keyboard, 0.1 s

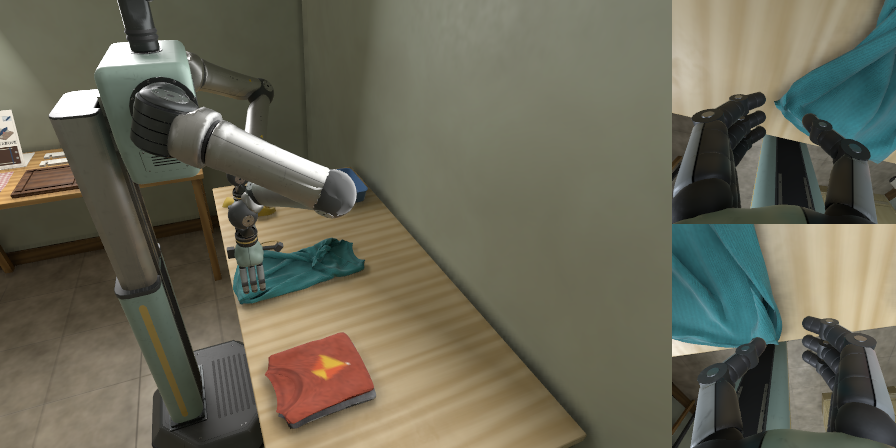R -242 789 842, 0 100 0, 26 0 -97, 42, tips 0 -31 145, 23 29 147, 0 29 147, -23 29 147. L -309 817 1115, 3 100 -3, 56 -4 -83, 43, tips 0 31 145, 23 -29 147, 0 -29 147, -23 -29 147. Base. Camera 897, 0 57 82, 100 0 0

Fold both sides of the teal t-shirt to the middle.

L> a1 f9 s2 e1
